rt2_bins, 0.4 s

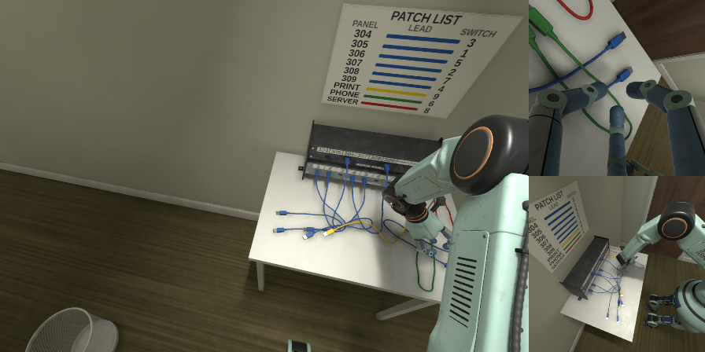R 423 -238 70, -17 -70 -70, -93 -13 36, 25, tips 0 -21 146, 17 11 146, -18 10 147. Base. Camera 47 226 758, 61 13 -79, 21 -98 0

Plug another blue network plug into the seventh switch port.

0 117 116 117 131 128 94 209 128 128 128 128 128 128 128 128 128 128 128 128
